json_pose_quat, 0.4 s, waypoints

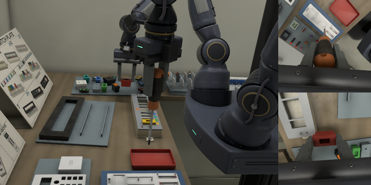R 389 -271 113, 0 0 -100, 100 -6 0, 45. L 364 252 281, 0 0 -100, -79 -61 1, 33. Base. Camera 481 869 529, -12 -91 -38, -99 10 7
{"right": {"position": [0.389, -0.271, 0.113], "rotation": [0.002, 0.730, 0.684, -0.001], "gripper": 0.045}, "left": {"position": [0.364, 0.252, 0.281], "rotation": [0.003, 0.897, -0.442, -0.001], "gripper": 0.033}, "base": [0.000, 0.000, 0.000]}

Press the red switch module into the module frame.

{"right": {"position": [0.328, -0.182, 0.105], "rotation": [-0.001, 0.712, 0.702, -0.003], "gripper": 0.036}, "left": {"gripper": 0.000}}
